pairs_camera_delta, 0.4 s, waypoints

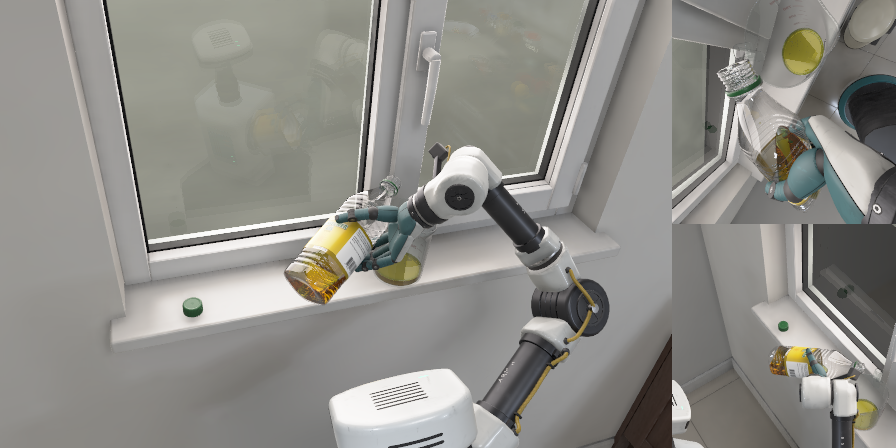R 19 17 995, -98 10 15, 18 64 75, 76, tips 15 7 124, 21 98 126, 4 97 125, -13 94 121, -27 91 108. Camera 771, 5 -81 -58

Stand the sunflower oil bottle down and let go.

position x=-46 y=-11 z=+18 rotation rx=+20.9 ry=+0.6 rz=-15.0 grip=-15 thumb thumb_x=+2 thumb_y=+25 thumb_z=-2 index index_x=+0 index_y=-15 index_z=+2 middle middle_x=+0 middle_y=-11 middle_z=+0 ring ring_x=+0 ring_y=-4 ring_z=+0 little little_x=+0 little_y=+0 little_z=+0
